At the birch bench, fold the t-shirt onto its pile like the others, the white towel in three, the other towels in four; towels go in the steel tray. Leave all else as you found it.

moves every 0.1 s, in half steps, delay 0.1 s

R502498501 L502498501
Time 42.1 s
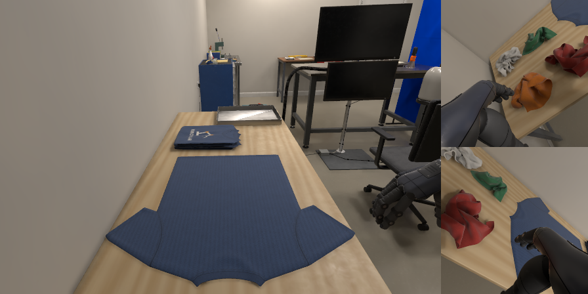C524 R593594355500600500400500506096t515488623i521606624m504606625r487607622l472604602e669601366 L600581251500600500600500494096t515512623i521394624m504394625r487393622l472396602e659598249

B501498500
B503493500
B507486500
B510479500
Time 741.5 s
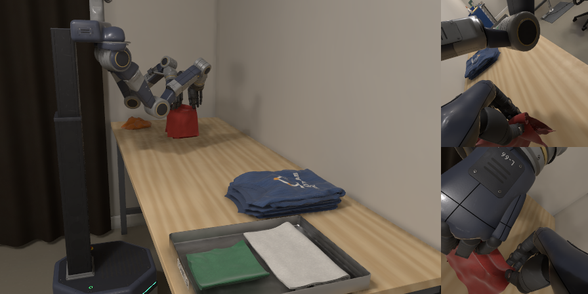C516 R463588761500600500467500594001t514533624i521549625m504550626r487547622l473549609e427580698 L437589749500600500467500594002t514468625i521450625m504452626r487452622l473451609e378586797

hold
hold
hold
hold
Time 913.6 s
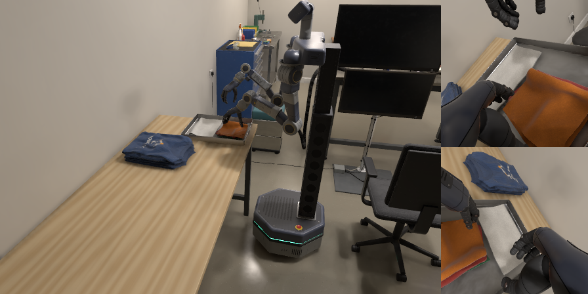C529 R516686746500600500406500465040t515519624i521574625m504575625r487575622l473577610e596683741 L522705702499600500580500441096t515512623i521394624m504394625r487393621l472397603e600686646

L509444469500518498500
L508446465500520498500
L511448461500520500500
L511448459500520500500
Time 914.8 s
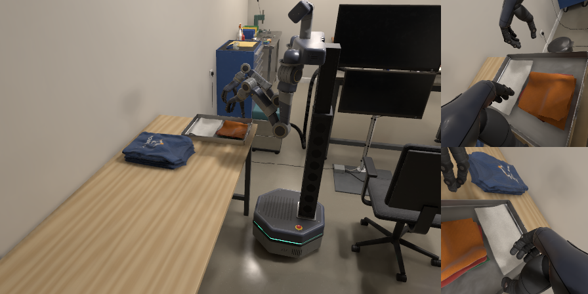C529 R516686746500600500406500465040t515519624i521574625m504575625r487575622l473577610e596683741 L525683687500600499561499421096t515512623i521394624m504394625r487393621l472397603e584685634

R514492500500500502500t500491500i500509500m500509500r500509500l500510500 L503496494502496502500
R524488502499502504500t500482500i500517500m500517500r500515500l500517498 L504490488504492503500
R530486505497502506500t500476500i500524500m500520501r500520501l500521495 L506486487504492503500
R530484505497502506500t501477499i500523499m500523500r500523500l500516494 L505488485502492502500
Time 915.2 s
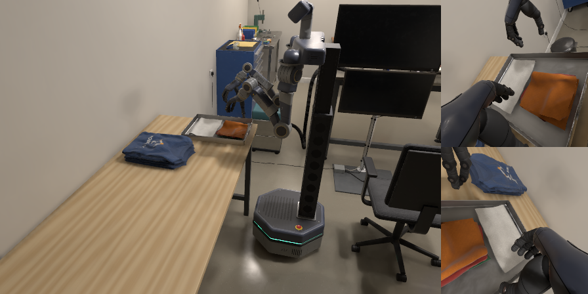C529 R520684746497600499406497465072t515503625i521591626m504590626r487590622l472594608e600684742 L526682685499600501564502424096t515512623i521394624m504394625r487393621l472397603e587686636

R530484505499502506500t501484498 L503488484502492502500
R528486503499502504500r500510499l500506497 L502488486504492503500
R528486505497502504500 L504488487504492503500
R530486505497502506500l500502499 L506488487502492502500
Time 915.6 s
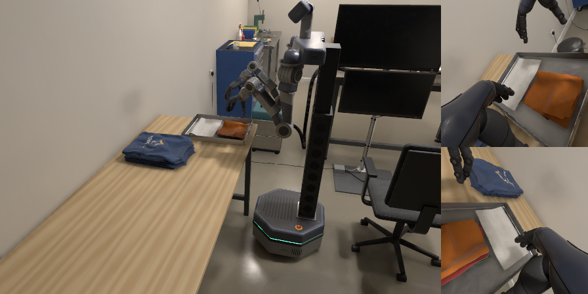C529 R526681747493600498406493467096t515488623i521606624m504606625r487607622l472604603e604685742 L526679682497600503569505428096t515512623i521394624m504394625r487393621l472397603e590686638

R530484505499502506500m500501500 L506488487502492502500
R530484503499500506500 L504488487502492502500
R528486503497500506500 L503488484502492502500
R528486505497502504500 L503488484504492503500
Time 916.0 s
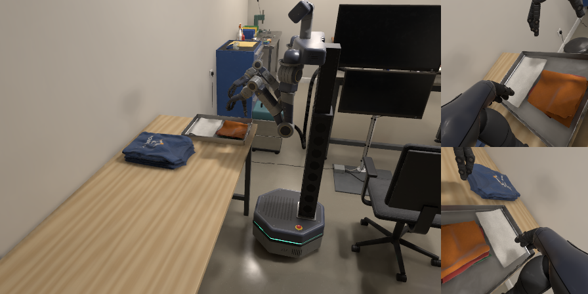C529 R532677748489599496406488468096t515487623i521606624m504606625r487607622l472604602e609686743 L526677679495600504573507432096t515512623i521394624m504394625r487393621l472397603e592686640

R528486505499502504500 L504488487504492503500
R530486503499502506500 L506490487502492502500
R530486503499502506500 L504488487502492502500
R528486505497502504500 L504488487502492502500
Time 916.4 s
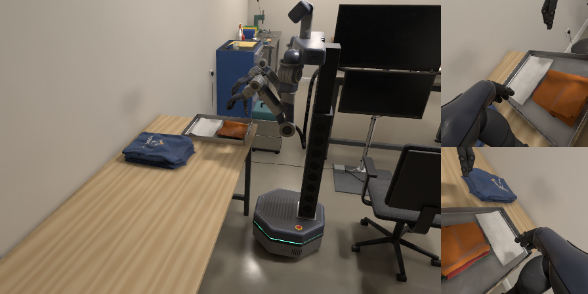C529 R537674749484599496406484470096t515487623i521606624m504606625r487607622l472604602e615686744 L527674676492600506577510437096t515512623i521394624m504394625r487393621l472397603e594686642

R518492503
hold
hold
hold
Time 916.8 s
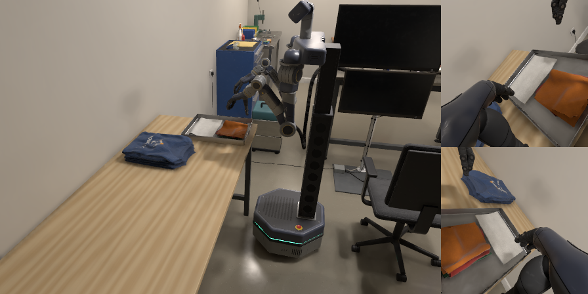C529 R539673749484599495406483470096t515487623i521606624m504606625r487607622l472604602e616686744 L527673675492599506578510439096t515512623i521394624m504394625r487393621l472397603e594686643

hold
R502498498
hold
L502498498
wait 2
